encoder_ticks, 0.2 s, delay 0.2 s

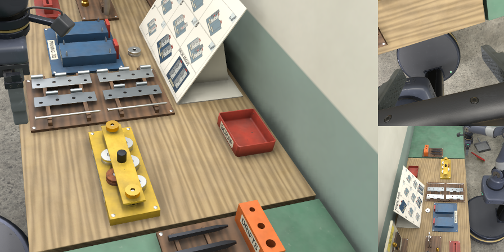R joints 39 10 95 0 76 -39, 332 -218 248, 0 0 -100, 0 -100 0, 110. Torso joints 464. Base. Camera 366 -879 719, 30 71 -64, 95 -31 10
2489,2156,3125,2048,2911,1607,110,464,0,0,2048

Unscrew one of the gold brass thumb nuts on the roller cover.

2441,2190,3091,2048,2911,1599,110,464,0,0,2048
